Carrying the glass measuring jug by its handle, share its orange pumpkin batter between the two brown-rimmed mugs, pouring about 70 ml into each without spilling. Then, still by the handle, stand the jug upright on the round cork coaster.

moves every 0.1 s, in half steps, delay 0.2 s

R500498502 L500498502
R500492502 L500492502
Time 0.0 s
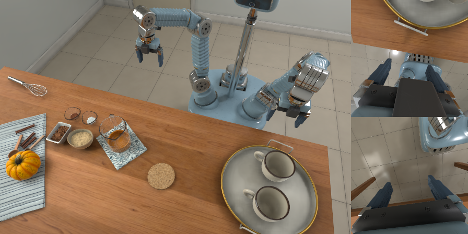C555 R465676457500600500595500468094e525652496 L597675368500600500405500532094e636657425

R502480502e500484500 L500480502e500484500
R502466500e502466500 L502466502e502466500
R500452500e498456500 L502452502e500458498
R500442502e492456499 L500442500e492458495
R500448502e496458500 L500448500e494458496
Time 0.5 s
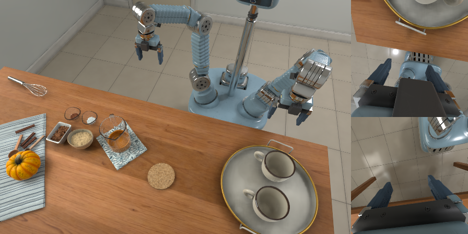C555 R465669456500600500595500468094e524646496 L597669368500600500405500532094e635651424

R502456502e500458500 L502454502e500458500
R502456502e502458500 L502456502e502458500
R502456502e502458500 L500456502e500458500
R500456502e500458500 L500458502e500458500
R500460502e500458500 L502460502e502458502
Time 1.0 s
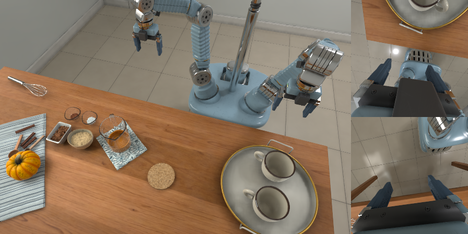C555 R465657456500600500595500468094e524635496 L597656368500600500405500532094e635640424

R500468502e506458502 L502468500e506456506
R502484502e506474502 L500484500e506474504
L500494502
hold
hold
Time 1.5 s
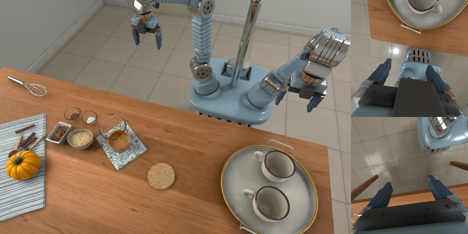C555 R465651457500600500595500468094e525627496 L597651368500600500405500532094e636632425

hold
R500498496502496504500 L506496504
R497502488505492508500 L512496503
R494508478511486511500 L522498504
R492512469515480517500 L531498508
R491514461518476521500 L537496509
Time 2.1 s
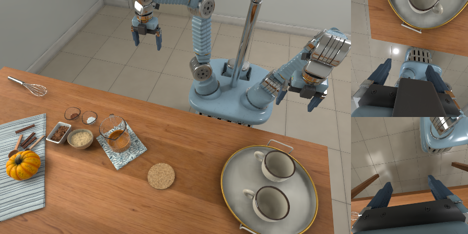C555 R465651455496600503596504472094e525627495 L599650368500600500405500532094e637632426

R491514459518474521500 L543496511
R491516457518474521500 L547496510
R493514456518476523500 L549496510
R493512454518476523500 L551498512
R493514456518474521500 L551498512
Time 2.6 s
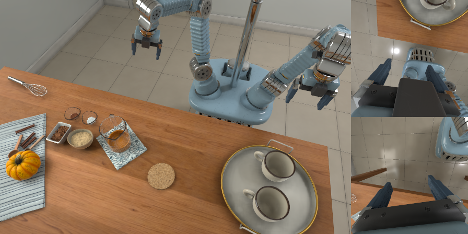C555 R462656445479596516597523494094e522627494 L608650370500600500405500532094e643631430

R493514456518474521500e481502485 L547496510
R493512456518474523500 L545496511
R493512454518474523500 L541496509
R494512454518474521500 L533496508
R493512454518476521500 L523496506
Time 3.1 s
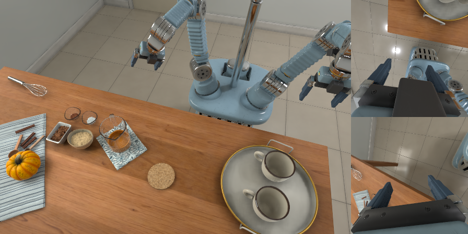C555 R460660432455586524589541522094e516627491 L621651372500600500405500532094e649631436

R491512457518476521500 L514498505
R491512457518474521500e403534469 L506498504
R493510454520474521500e429530463
R494510454520474523500e463520461
R497510456518474523489e483512467
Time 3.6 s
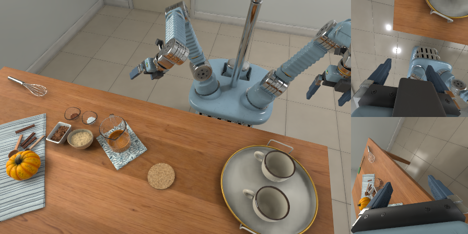C555 R458664418431569523569551552094e493635483 L626650374500600500405500532094e651631439

R495508456518474521500e492506471
R493508458518476521477e496504472
R493508460518474521500e498504476
R493508460520474521488e498504480
R493506462520474523500
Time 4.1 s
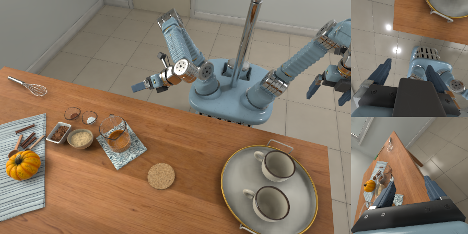C555 R456667406415550516544551574071e490637475 L626651374500600500405500532094e651631439

R493506462518474523489
R491508465518474521500
R489506467518474521488
R490506469518474521500
R490506471518474521489
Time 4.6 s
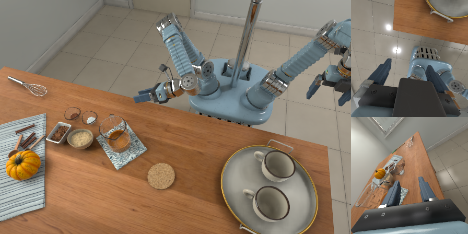C555 R454670396404530501514542590041e489638471 L626650374500600500405500532094e651631439

R490506471520474521500
R490504473520474521500
R488504477518474523500
R489504481518474523500
R489504483517476519500
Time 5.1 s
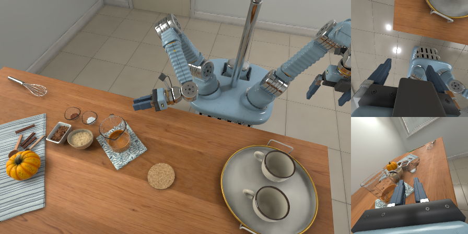C555 R451672388402514484488527595025e488639471 L626650374500600500405500532094e651631439

R489502487515480517500
R491502493511486513500
R494500496507490508500
hold
hold
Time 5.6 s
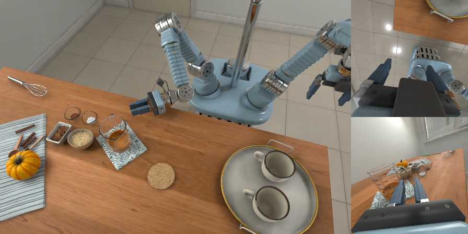C555 R448674383406500465465509593025e488638475 L626650374500600500405500532094e651631439

hold
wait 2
R500494502 L502494504
hold
L500496502
hold
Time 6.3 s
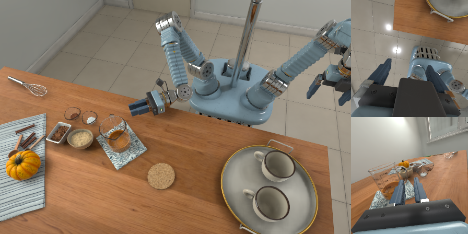C555 R448673383407500464464508593025e489638475 L627650374500600500405500532094e651631439

hold
R497494492500502500500
R489494483500504500500
R470496476500508500500
R452496474500510502500
R444496476
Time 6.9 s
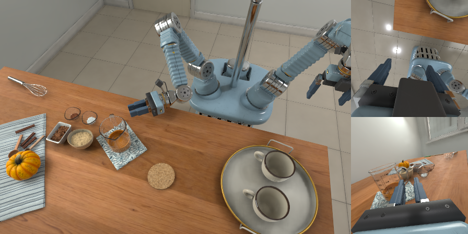C555 R447673381406500465465508593025e487639473 L627650374500600500405500532094e651631439

R444496482500502500500e475520488
R453496488
R461496489
R473496494
R484496497
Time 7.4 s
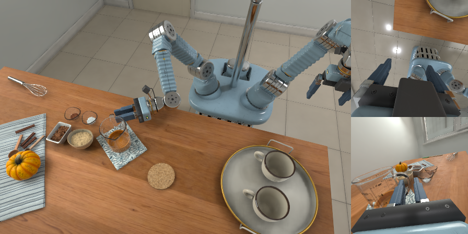C555 R432673375405500470470508595025e480645467 L626650374500600500405500532094e651631439

hold
hold
R502496502500500500475
hold
hold
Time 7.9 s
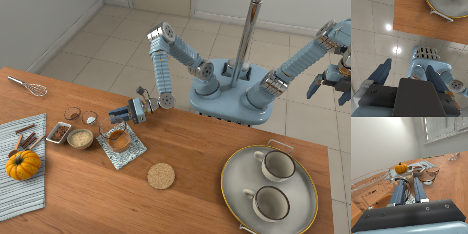C555 R429673374405500470470508595025e480645467 L627650374500600500405500532094e651631439

hold
hold
hold
R500490502
R500482502
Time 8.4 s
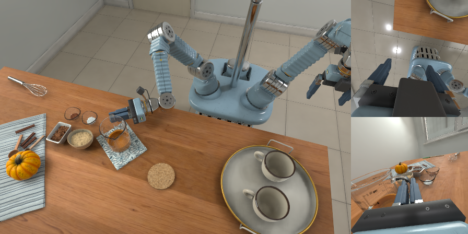C555 R429673374405500470470507595010e480645467 L626650374500600500405500532094e651631439

R502468502
R502454502496500500500
R502442502
R502438502
R502450502496500500500
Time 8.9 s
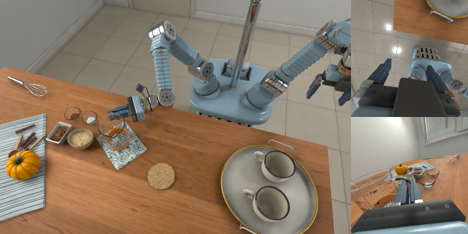C555 R429666374405501470470507595010e482643469 L626650374500600500405500532094e651631439

R500466502
hold
hold
hold
R500494502
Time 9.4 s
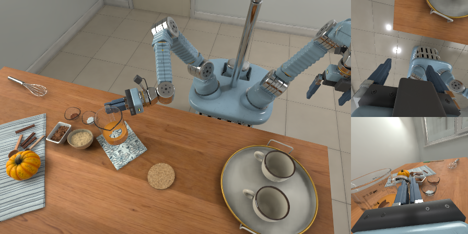C555 R429658374405500470470507595010e484641470 L626650374500600500405500532094e651631439

R502494500496498500500
R508490495496496500500
R515486489498490500500
R528478474498482500500
R541472459498474500500
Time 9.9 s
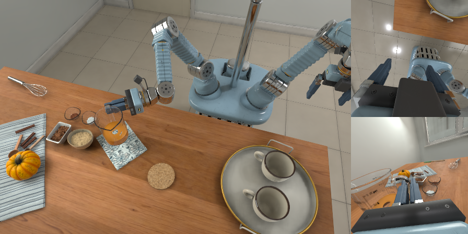C555 R430657373405500468468508594010e485641471 L626650374500600500405500532094e651631439

R552468448496468498500e505498508
R560466441498464498500e502498506
R563466435500462500500
R569466433500464502500
R573470430504466506500
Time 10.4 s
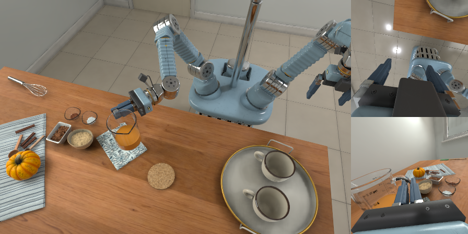C555 R443651360418501443444508582010e487639473 L626650374500600500405500532094e651631439

R577468428509466511500
R581468430511468515500
R583468431511472517500e493516458
R587472433512474521500e494518452
R589476433512474523500e500518448
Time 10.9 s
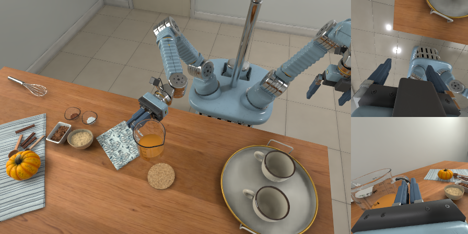C555 R460644343436501423423497564010e486641467 L626650374500600500405500532094e651631439

R591476437512476523500e508518445
R592480441510480525500e514518443
R594482443508482527500e518516442
R596484445508482527500e524516442
R596488448508484529500e530516444
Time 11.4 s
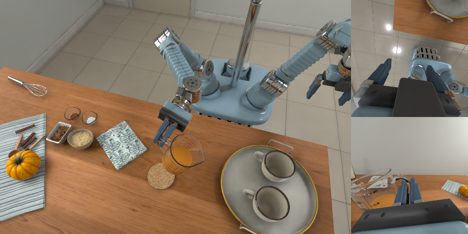C555 R487639323456499410415469543010e489646451 L627650374500600500405500532094e651631439

R599494452508486529500e534518443
R599496454506486532500e538518443
R597498454506488532500e542520445
R595500459504490532500e546520446
R591502463504492530500e548520452
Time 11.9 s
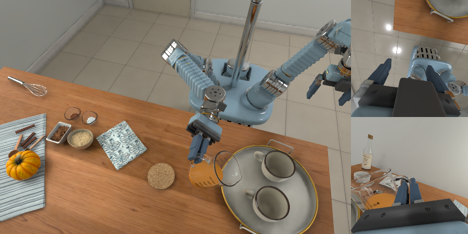C555 R513638309469496405424442528010e499650436 L627650374500600500405500532094e651631439

R576500470504494526500e545518460
R560500475504496520500e540516469
R541498485501496514500e528512478
R523496492501498508500e517508487
hold
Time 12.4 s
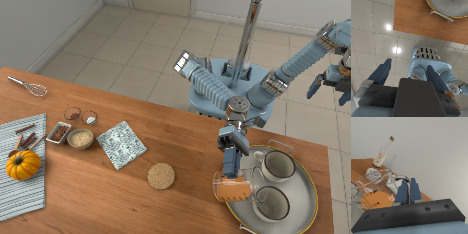C555 R534639300475493403439424521010e510654426 L627650374500600500405500532094e651631439

R502494502
hold
hold
hold
hold
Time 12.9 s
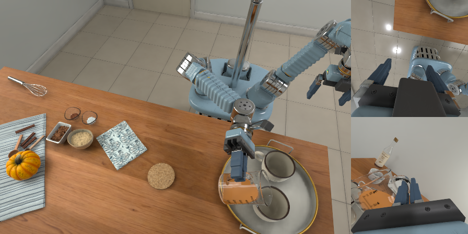C555 R536639299476493403440422520010e511655425 L627650374500600500405500532094e651631439

R496494504
hold
hold
hold
hold
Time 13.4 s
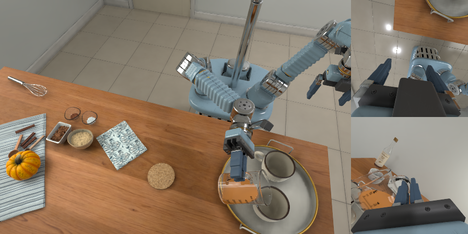C555 R535639299476493403440422520010e511655425 L627650374500600500405500532094e651631439

hold
R498494502500500500500
hold
hold
hold
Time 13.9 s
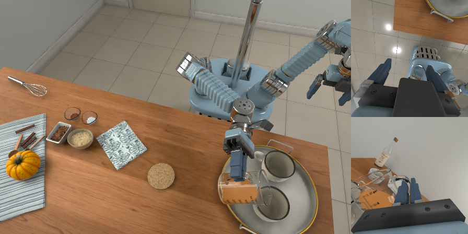C555 R535639299476494403441422520010e511654425 L627650374500600500405500532094e651631439

hold
hold
hold
hold
hold
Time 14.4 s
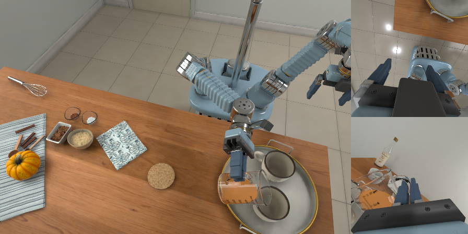C555 R535639299476494403441422520010e511654425 L627650374500600500405500532094e651631439

R504494498501500510500
R511492491504500520500
R517488493504500524500
R518484497504500524500
R514486501501500516500
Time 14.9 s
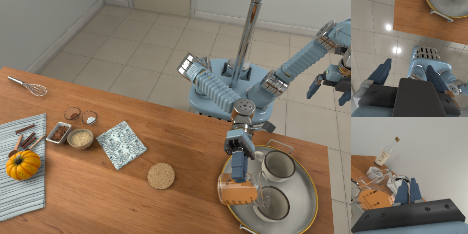C555 R537639298476493403449416518010e514655424 L627650374500600500405500532094e651631439

R508490501501498508500
R504492502500500506500
R502492502500500506500
R504492502500500504500
R504490502500500504500
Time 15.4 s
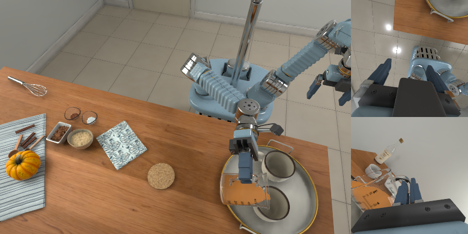C555 R540637297477493403459410516010e516655424 L627650374500600500405500532094e651631439

R504490502500500506500
R504492502
R502492502498500504500
R502492502498500504500
R502492502500500504500
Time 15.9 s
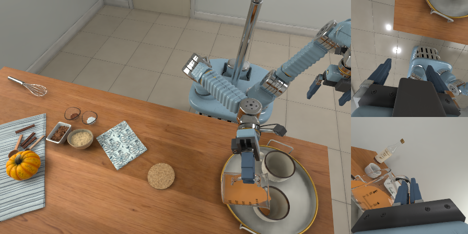C555 R541636297478493403463408515010e517655424 L627650374500600500405500532094e651631439

R502492504
R500492504
hold
hold
hold
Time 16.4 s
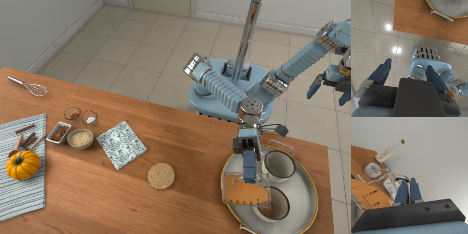C555 R542636297478493403465407515010e518655424 L627650374500600500405500532094e651631439

hold
hold
hold
R502492502500500504500
R506490502501500508500
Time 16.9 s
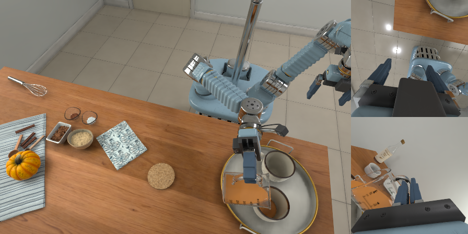C555 R542636297478493403465407515010e518655424 L627650374500600500405500532094e651631439

R508490501501500508500
R506490502501500508500e514498501
R506490502501500508500
R506488502501500508500
R504492502
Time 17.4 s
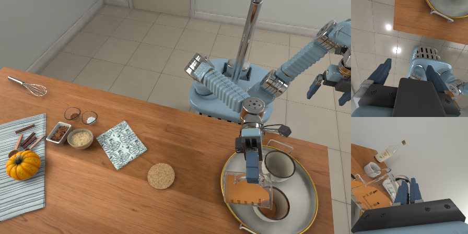C555 R544635296478493403471405514010e521654424 L627650374500600500405500532094e651631439

R500494502498500500500
R492500505497500492500
R482506505497500484500
R473510508494500476500
R467514509492500471500
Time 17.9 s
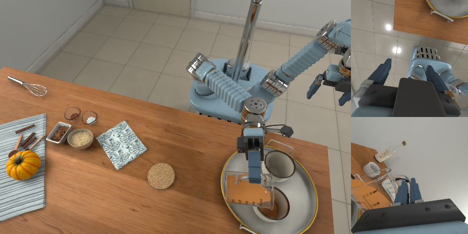C555 R544635296478493403470406514010e520654424 L627650374500600500405500532094e651631439

R469514508494500468500
R473510508494500472500
R481502510494500480500
R489498511497500486500
R497496518497502488500
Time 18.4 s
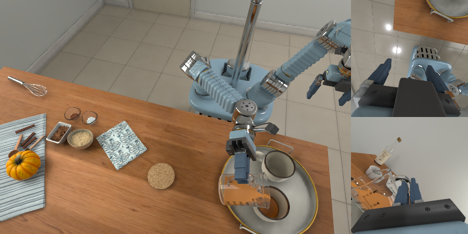C555 R536639298477493403447417519010e514653426 L627650374500600500405500532094e651631439

R504496530497502490500
R520494557497500492500e480476532
R534494580e479466546
R545492591500500506500e490462551
R553494588503500514500
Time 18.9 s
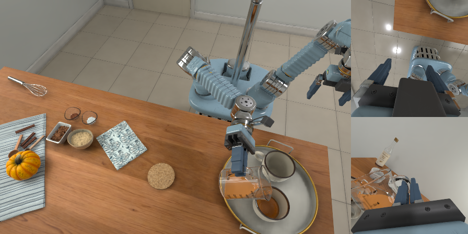C555 R538639307476494403440423520010e510647433 L627650374500600500405500532094e651631439

R552494578503500516500
R545494567501500514500
R530492546501500510500
R518492529500502506500
R509494513
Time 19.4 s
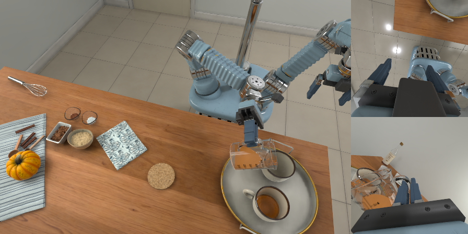C555 R551639327477493403449416518010e511640444 L627650374500600500405500532094e651631439

hold
hold
hold
hold
hold
